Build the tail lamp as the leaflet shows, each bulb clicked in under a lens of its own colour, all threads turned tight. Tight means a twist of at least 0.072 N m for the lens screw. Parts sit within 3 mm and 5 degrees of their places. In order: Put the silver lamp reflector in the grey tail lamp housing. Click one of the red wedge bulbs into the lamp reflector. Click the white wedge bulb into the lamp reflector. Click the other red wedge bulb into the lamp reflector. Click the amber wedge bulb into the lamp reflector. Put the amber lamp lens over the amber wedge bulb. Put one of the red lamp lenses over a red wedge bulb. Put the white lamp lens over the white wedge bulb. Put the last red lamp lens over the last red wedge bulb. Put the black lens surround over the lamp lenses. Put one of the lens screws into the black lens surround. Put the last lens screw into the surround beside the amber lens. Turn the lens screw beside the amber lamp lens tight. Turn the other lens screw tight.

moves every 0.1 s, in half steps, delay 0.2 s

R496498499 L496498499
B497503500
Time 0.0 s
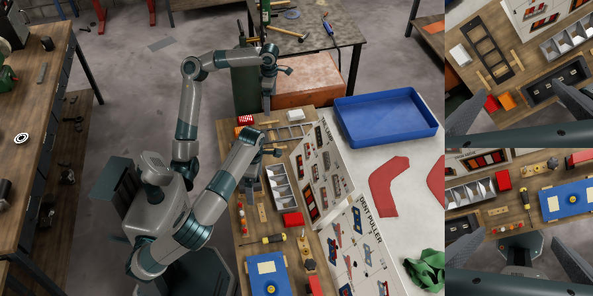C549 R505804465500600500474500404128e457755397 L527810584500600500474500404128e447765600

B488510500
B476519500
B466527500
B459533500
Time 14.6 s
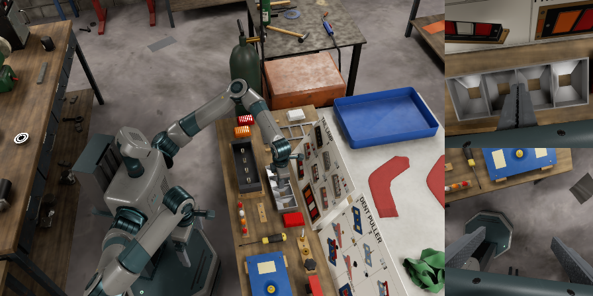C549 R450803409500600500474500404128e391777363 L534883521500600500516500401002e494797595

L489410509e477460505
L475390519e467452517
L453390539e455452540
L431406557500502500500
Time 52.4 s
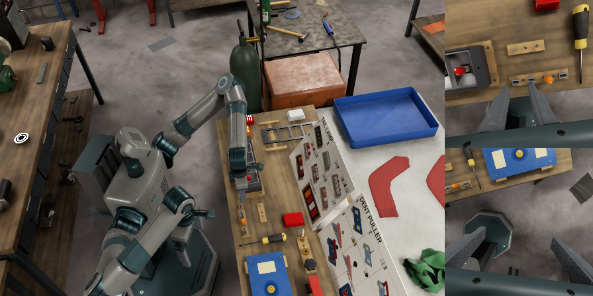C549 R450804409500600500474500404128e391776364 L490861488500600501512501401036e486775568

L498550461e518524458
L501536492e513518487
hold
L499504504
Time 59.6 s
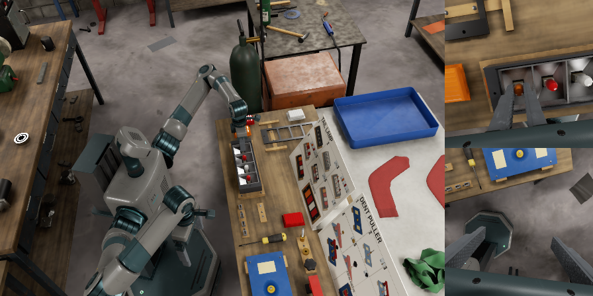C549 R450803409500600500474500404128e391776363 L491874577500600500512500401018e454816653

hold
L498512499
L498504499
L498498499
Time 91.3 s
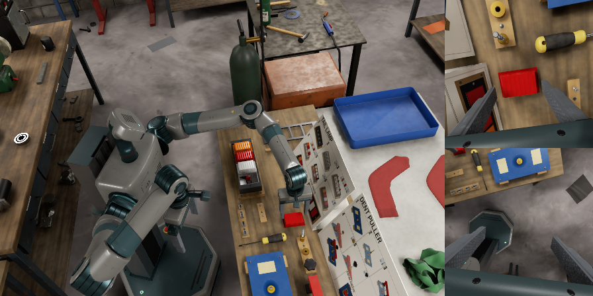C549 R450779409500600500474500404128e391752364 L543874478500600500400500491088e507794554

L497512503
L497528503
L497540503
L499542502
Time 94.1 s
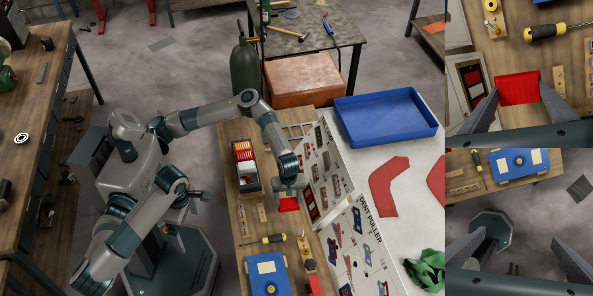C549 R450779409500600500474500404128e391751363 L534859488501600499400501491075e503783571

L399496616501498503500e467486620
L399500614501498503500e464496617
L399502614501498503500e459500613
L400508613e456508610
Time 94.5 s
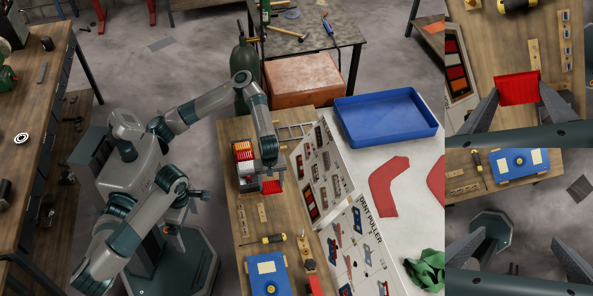C549 R450778409500600500474500404128e391751363 L517857508502600499401501489075e497779594

L407514604501498503500e456514601
L433528575
L461538542
L484532516
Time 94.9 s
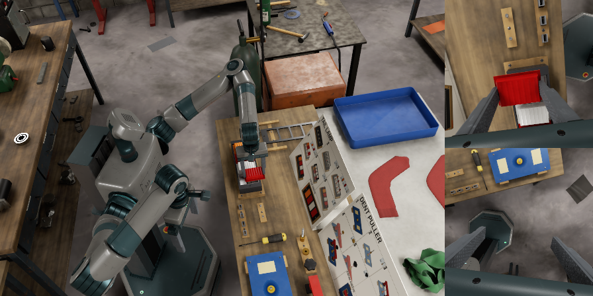C549 R450778409500600500474500404128e391751363 L500858527502600499401501488075e489780613

hold
L497504501
hold
hold
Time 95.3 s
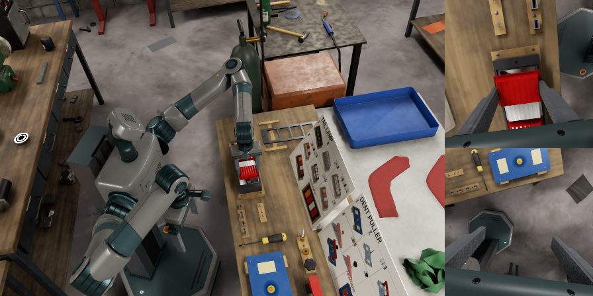C549 R451779409500600500474500404128e391751363 L497863530500600500401500488075e490783614

hold
hold
L499498497
L499498497
hold
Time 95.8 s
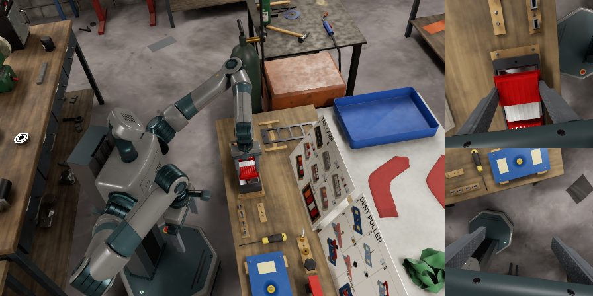C549 R450779409500600500474500404128e391751363 L497863531500600500401500488075e490783614

hold
hold
L498508499
L496518499
L496526499
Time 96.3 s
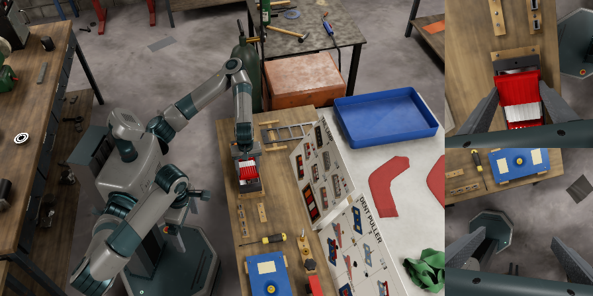C549 R450779409500600500474500404128e391751363 L497863530500600500401500488075e490783614

L498528499
L498526499
L497524501
L497518501
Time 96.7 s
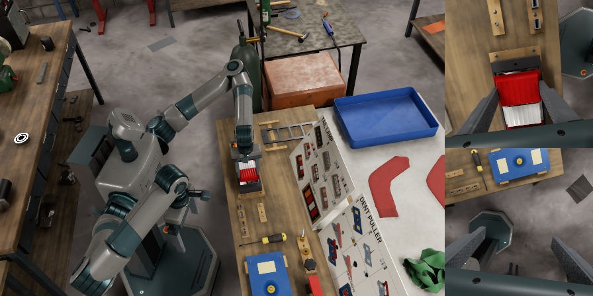C549 R450779409500600500474500404128e391751363 L497868530500600500401500488075e491786613

L497514501
L497512501
L499510502
hold
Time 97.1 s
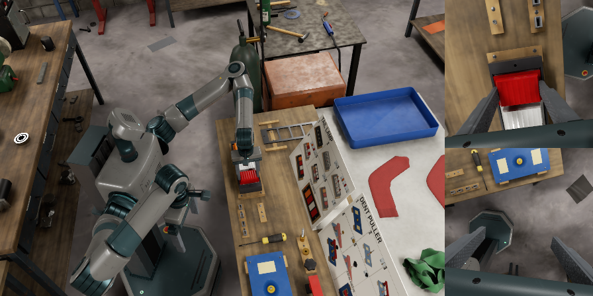C549 R450779409500600500474500404128e391751363 L497872530500600500401500488075e492788613

L499502502
hold
hold
L497502501500500500513
hold
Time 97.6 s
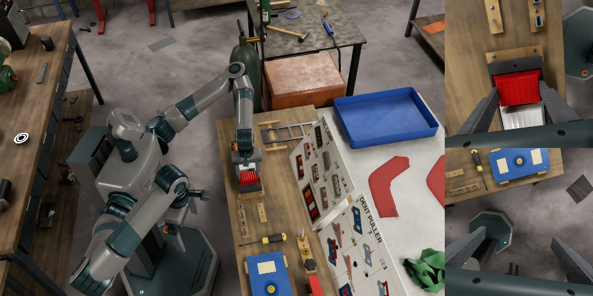C549 R450779409500600500474500404128e391751363 L497872530500600500401500488075e492788613

hold
hold
L499484502e496486499
L501458503500498500500
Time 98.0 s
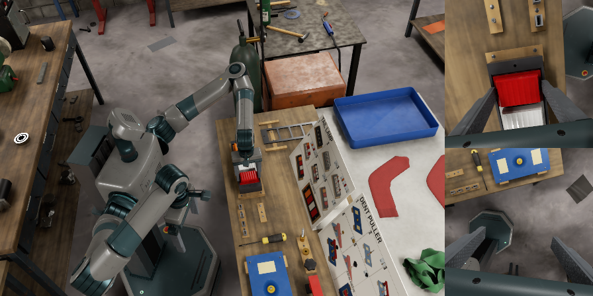C549 R450779409500600500474500404128e391751363 L497873530500600500401500488088e492788613

L514440521500486500505
L536436556500466500500
L559448589500446500508
L576466609500436500500e447510577
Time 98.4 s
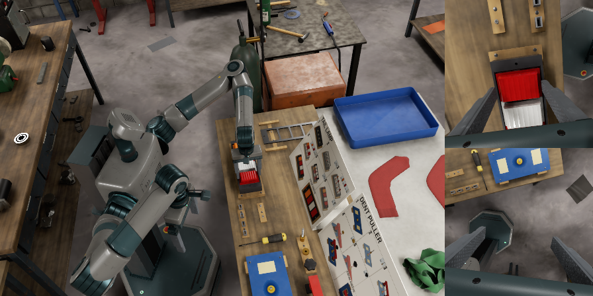C549 R450779409500600500474500404128e391751363 L499866532500600500401500483093e488784617

L582484617500434500505e449518572
L584492618500434500500e454522563
L584498618503434499505e462526553
L584498618503434499500e467524544
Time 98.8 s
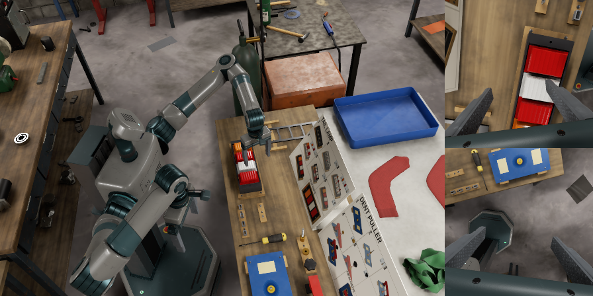C549 R450778410500600500474500404128e391752363 L512860551500600499415499447103e479787631

L583500620503434499505e472520535
L583500620503434499500e479518527
L583500620503432499505e486516518
L584500618503432499500e495514509
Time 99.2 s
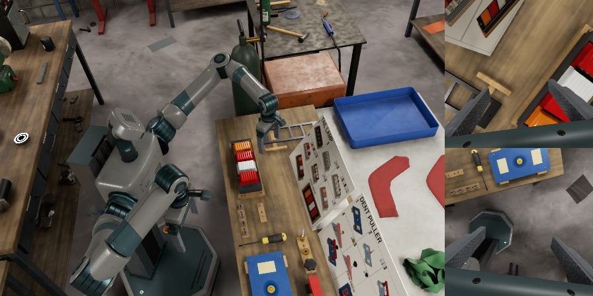C549 R450778409500600500474500404128e391751363 L528860572499600499444499418113e473791639

L584506618503434499500e502508501
L584514618503434499500
L577532607503440499500
L566560593503450499500
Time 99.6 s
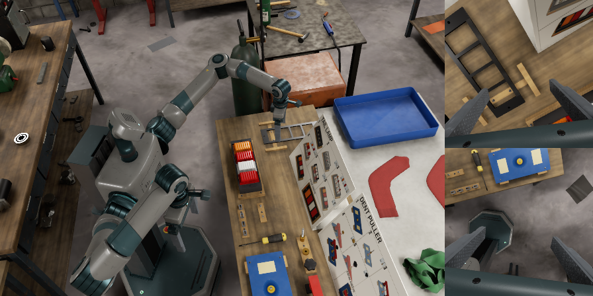C549 R450778410500600500474500404128e391752363 L543861593499600499482499402118e472794640

L546576565503466499500
L524574535503482497500
L509554511e510516495
hold
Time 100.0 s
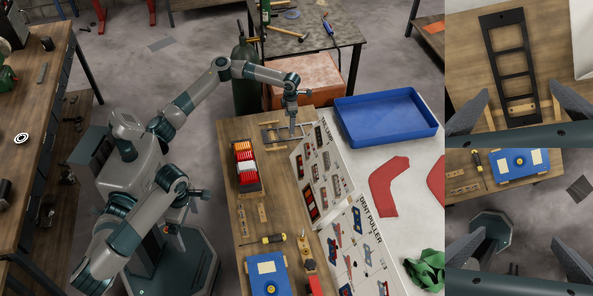C549 R451778410500600500474500404128e391752363 L554871609499600499511499401118e475799639

L499506497501500498500
hold
hold
hold
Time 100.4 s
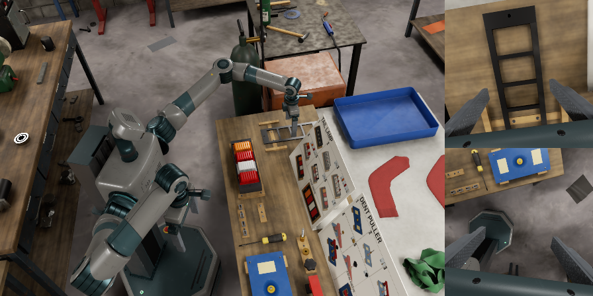C549 R450778410500600500474500404128e391752363 L555877609500600500512500401118e475799639

hold
hold
hold
L496496499
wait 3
L499512497
L499526497
L499538497
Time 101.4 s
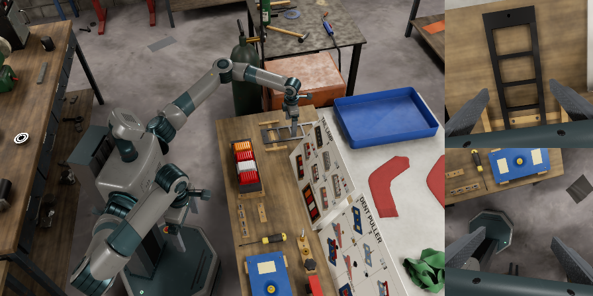C549 R450778410500600500474500404128e391752364 L555877609500600500512500401118e475800639

L499540497
L499536497
L496526499
hold
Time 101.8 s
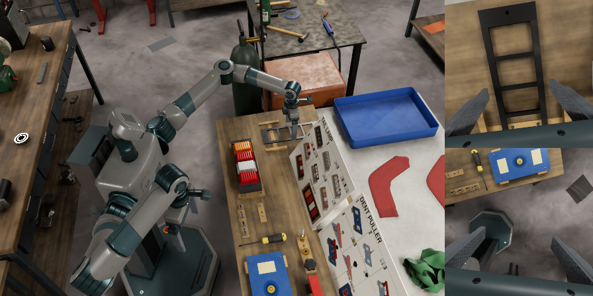C549 R450778410500600500474500404128e391752364 L555884609500600500512500401118e476802639

hold
L498498499
L498498499500500500460
L498498499500500500460
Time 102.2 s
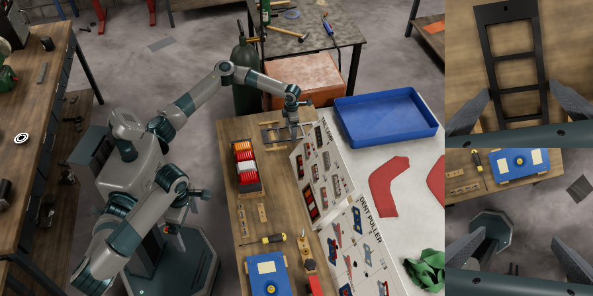C549 R450778410500600500474500404128e391752364 L555886609500600500512500401118e476803639

L498498499500500500460
L498498499500500500490
L498498499500500500490
L498498499500500500490
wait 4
L496470499
L496438499e499472496
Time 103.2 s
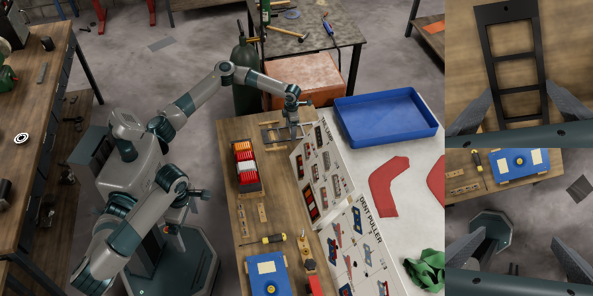C549 R450778410500600500474500404128e391752364 L555886609500600500512500401103e476803639

L499396497
L497368497
L490352491
L477352480e492448493
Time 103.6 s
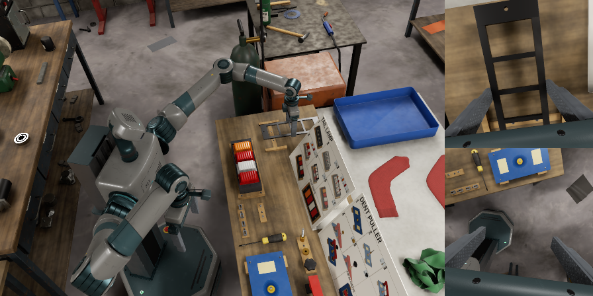C549 R450778410500600500474500404128e391752364 L555872609500600499512499401103e474798639

L454368460e486448498
L433388440
L410422420
L398452408
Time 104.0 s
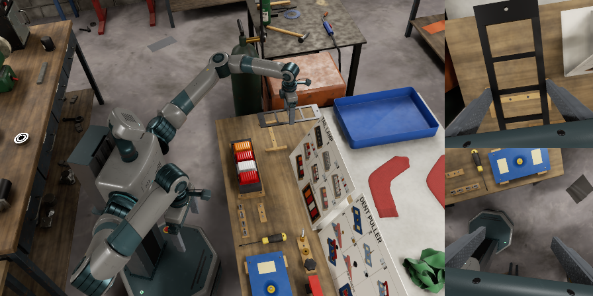C549 R450778410500600500474500404128e391752364 L548848603501600500512500401103e471789640

L391478401e482488511
L391492401499504502500e487488506
L401498411499524502500e496492501
L412500421499550502500e501494498
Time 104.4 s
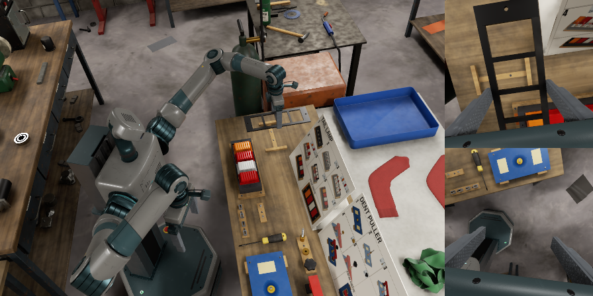C549 R450778410500600500474500404128e391751364 L530842587501600501512500401103e467786642

L421500428499568504500e506496494
L424500431499578504500e510492489
L425502433499580502500e511490487
L425506433499582502500e513490485
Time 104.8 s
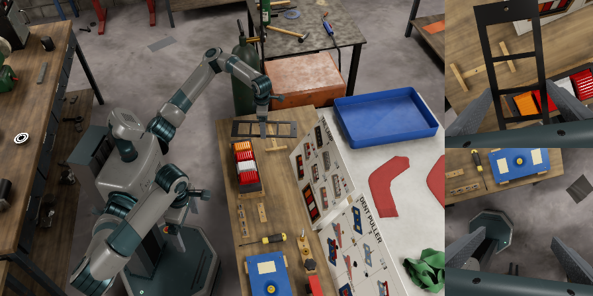C549 R450779409500600500474500404128e391752363 L516842573501600501476501403103e467785642

L427514434499582502500e518492483
L431524435499582502500e523498480
L437540442499580502500e525504481
L445556450497580501500e525512481
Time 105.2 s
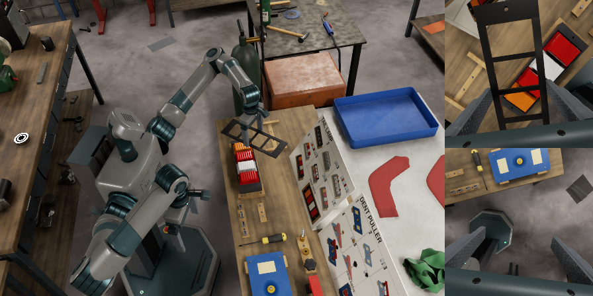C549 R450778409500600500474500404128e391751363 L503844562501600501431501428103e469784639

L457572463497580501500
L470582476497578501500
L482578486500560500500
L489566494500540500500
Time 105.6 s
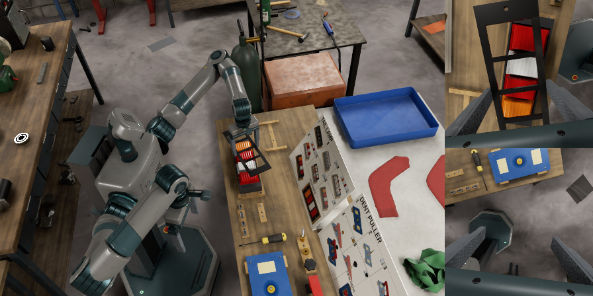C549 R450778409500600500474500404128e391751363 L495856554500600500405500470103e474787636

L494540498
hold
hold
hold
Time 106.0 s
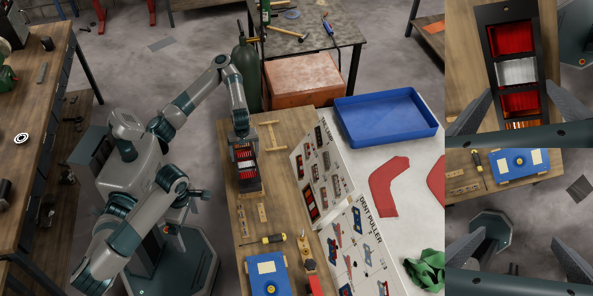C549 R450778409500600500474500404128e391751363 L494865553500600500401500487103e476792636

hold
L500504500498502499500
L502510501
L499516502
L499518502498500499500
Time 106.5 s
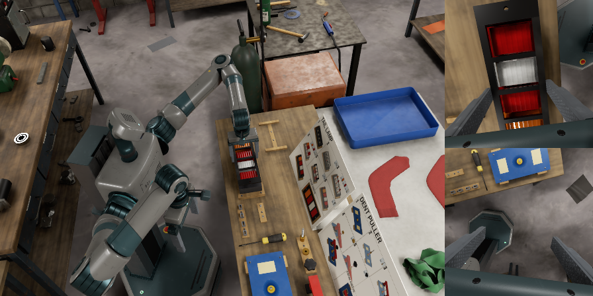C549 R450779409500600500474500404128e391751363 L494866553500600499401500488103e476792636

L497520501
L498520499
L498518499e503500499
L498516499e504500495
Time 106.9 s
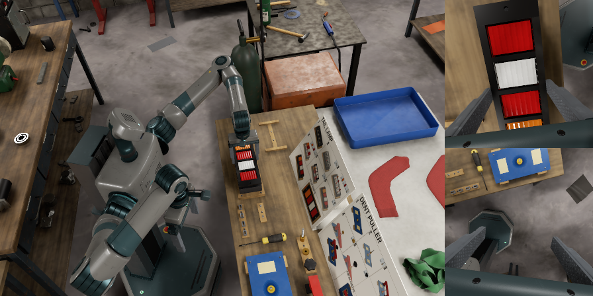C549 R450778409500600500474500404128e391751363 L494870554500600499401500488103e476795637

L498514499
L498510499
hold
hold
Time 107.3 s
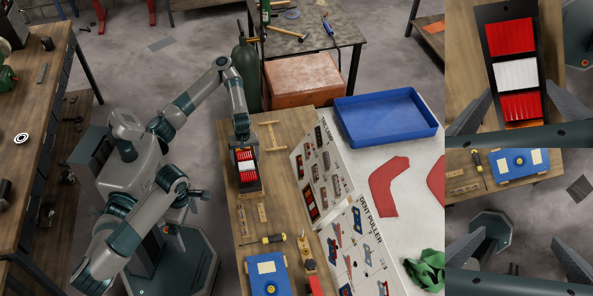C549 R450778409500600500474500404128e391752364 L494873553500600499401500488103e476795636

hold
L497504501500500500515
hold
hold
hold
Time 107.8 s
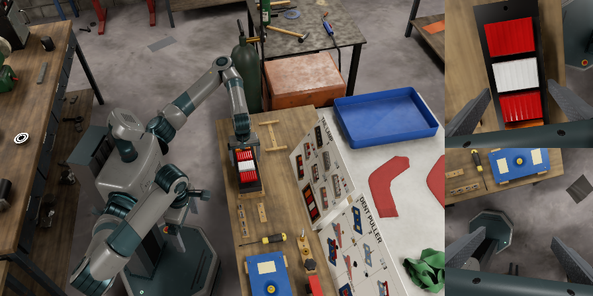C549 R450779409500600500474500404128e391752364 L494874553500600499401499488118e476795636

L498494499
L499470497
L501446490500496500479
L509432454500476500500
L520434414500452500468
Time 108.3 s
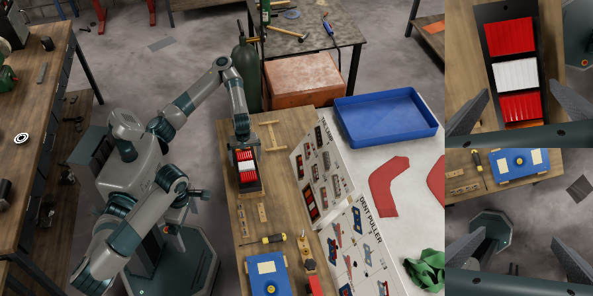C549 R450778409500600500474500404128e391752364 L494871553500600499401500488118e476793636

L527452378502436501500e573430381
L530470363502430501478e576438363
L530488356500428500500e570448357
L530496356500428500478e563460352
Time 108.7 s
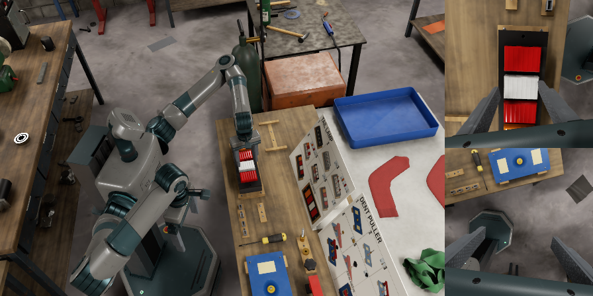C549 R450778410500600500474500404128e391752364 L498861538500600499408500460059e487782618

L530498356498426499500e552466349
L533500355498426499492e543474350
L532510357498428499500
L530524363499430497500
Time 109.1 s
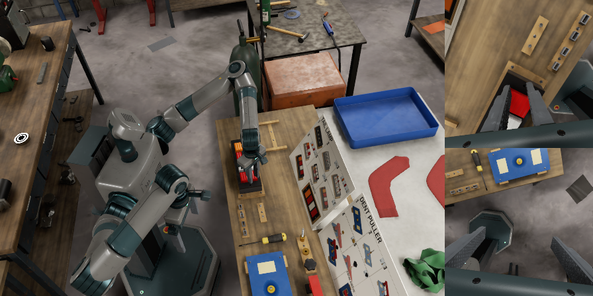C549 R450779409500600500474500404128e391751364 L504860512499600500436500423022e497775591

L526554380499442497500
L522578406499456497500e525538392
L514584446498476499500e520544431
L506572477
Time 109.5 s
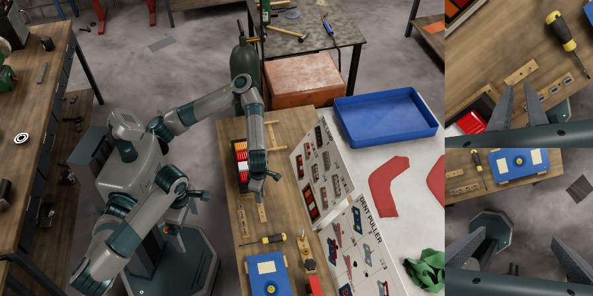C549 R450779409500600500474500404128e391751363 L509866488500600501471501404022e502777567

L501544498
L499520504
hold
hold
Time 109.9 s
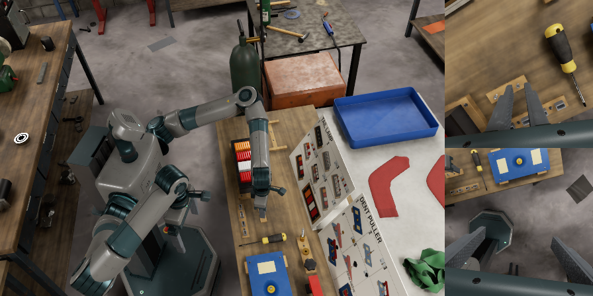C549 R450779409500600500474500404128e391751364 L511878482500600500478500402022e504782563

hold
hold
hold
L499498504
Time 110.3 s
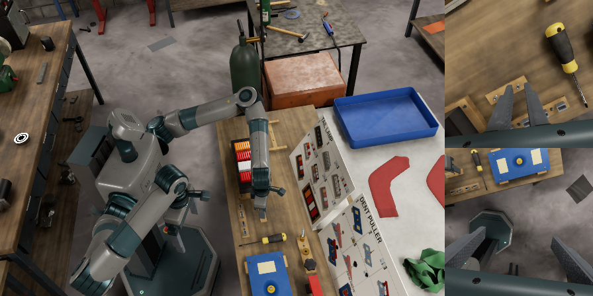C549 R450779409500600500474500404128e391751363 L511878482500600500478500402022e504782563

L500498506
hold
hold
hold
L497510503
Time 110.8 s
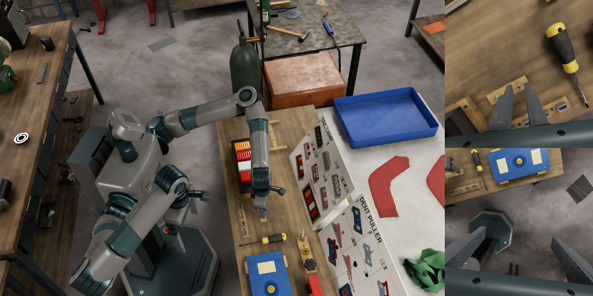C549 R450779409500600500474500404128e391751363 L511878483500600500478500402022e504782563

L495520503500498500500
L494524504
L495520503
hold
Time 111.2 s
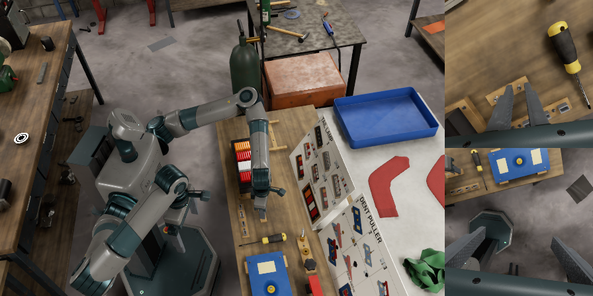C549 R450779409500600500474500404128e391751363 L511881483500600500479500402022e504784563

L497504501
hold
L499500502500500500478
hold
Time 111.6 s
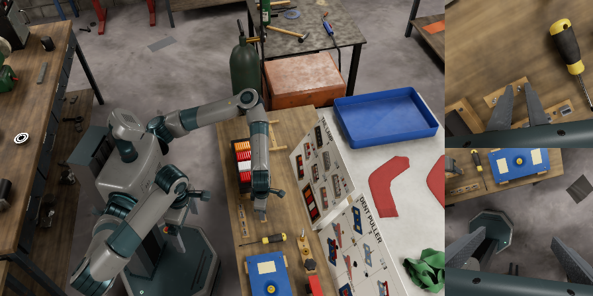C549 R450779409500600500474500404128e391751363 L510882483500600500479500402022e505785563

hold
hold
hold
hold
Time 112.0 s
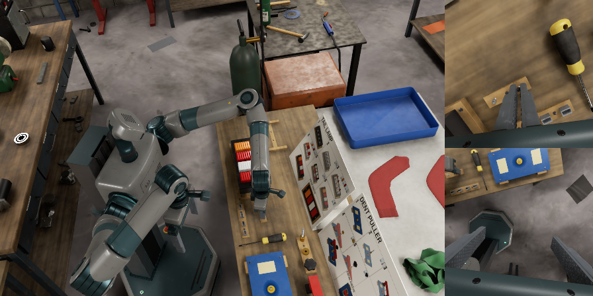C549 R450779409500600500474500404128e391751363 L510882483500600500479500402007e505785563

L499472504
L499442504
L494406511e482450522
L490388524500496500500e475436532
